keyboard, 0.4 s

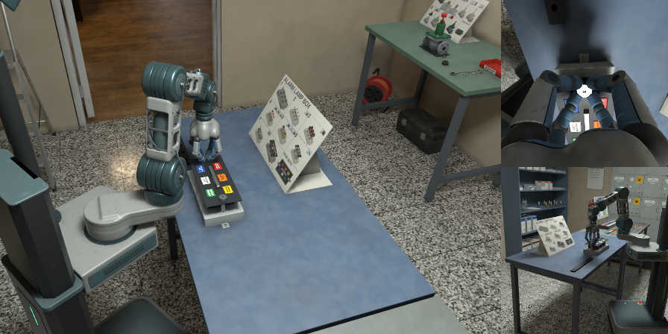R -131 938 1314, 0 100 0, 87 0 -49, 18, tips 0 -17 156, 17 0 156, 0 20 157, -20 0 157. Base. Camera 1045, 2 60 80, 100 -3 0

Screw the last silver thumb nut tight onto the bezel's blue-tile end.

> e37 x15 thumb 0 -1 1 index 2 1 2 middle 0 1 1 ring 0 1 1
